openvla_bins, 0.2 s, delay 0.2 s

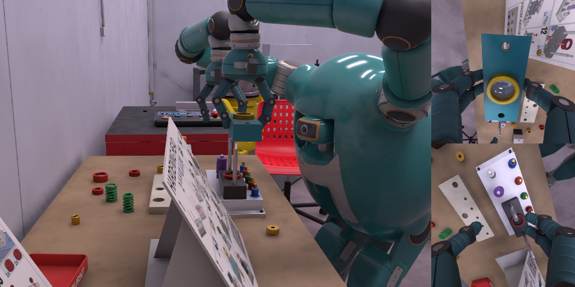R 16 -66 1171, -1 97 24, 96 8 -28, 66, tips 0 -42 145, 12 41 147, -12 41 147. L 57 -45 921, -1 97 22, -100 1 -8, 49, tips 0 34 145, 12 -32 147, -12 -32 146. Base. Camera 414, 1 -97 -22

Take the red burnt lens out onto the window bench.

134 153 117 128 138 130 134 128 128 128 128 128 128 128 128 128 128 128 128 128 128 128 69 128 128 128 128 128 128 128 128 128 128 128 128
